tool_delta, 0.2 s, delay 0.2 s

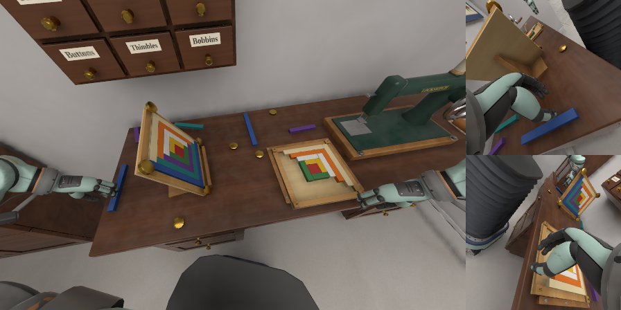R 360 437 133, 0 100 0, -98 0 19, 26, tips 13 20 104, 20 59 105, 6 59 105. L -404 437 169, 0 100 0, -95 0 -33, 32, tips 13 -17 104, 20 -62 105, 5 -62 105. Base. Head 11 41. Camera 514, -3 81 58, 100 4 0

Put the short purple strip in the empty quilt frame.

R500499500500500500499t500500500i500499500m500499500 L489498498500499500501t500500500i500500500m500500500 B500500500
